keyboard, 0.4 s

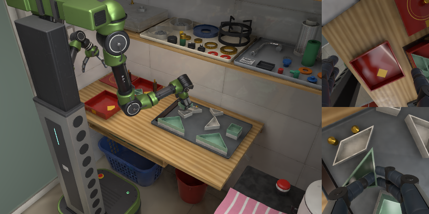R 152 1086 1496, 28 96 7, 53 -10 -84, 0, tips 0 -7 144, 12 6 146, -12 7 146. L -446 931 1723, 0 100 0, 94 0 33, 126, tips 0 75 145, 12 -74 147, -12 -74 147. Base. Camera 1183, 0 59 81, 100 1 0

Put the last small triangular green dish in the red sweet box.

R> a9 r11 w17 q12
